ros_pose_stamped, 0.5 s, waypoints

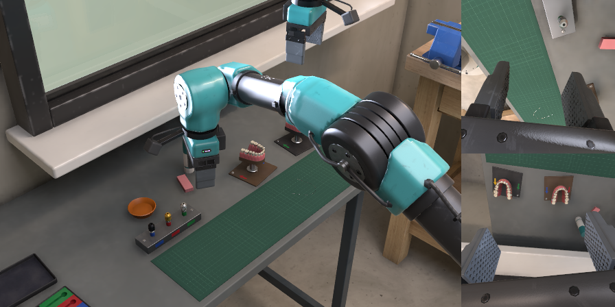R 677 -306 334, 0 0 -100, 0 100 0, 94. L 777 -22 158, 2 1 -100, 69 -72 0, 59. Camera 280 785 905, 38 -71 -60, -89 -46 -1
right_pose: {position: {x: 0.6773, y: -0.3060, z: 0.3340}, orientation: {x: 0.000, y: -1.000, z: 0.000, w: 0.000}}
right_gripper: {position: 0.0940}
left_pose: {position: {x: 0.7774, y: -0.0219, z: 0.1575}, orientation: {x: -0.928, y: -0.373, z: -0.011, w: 0.002}}
left_gripper: {position: 0.0588}

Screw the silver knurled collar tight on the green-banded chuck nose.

right_pose: {position: {x: 0.6774, y: -0.3060, z: 0.3339}, orientation: {x: 0.000, y: -1.000, z: 0.000, w: 0.000}}
left_pose: {position: {x: 0.7563, y: -0.0207, z: 0.1787}, orientation: {x: -0.928, y: -0.372, z: -0.009, w: 0.002}}
left_gripper: {position: 0.0601}
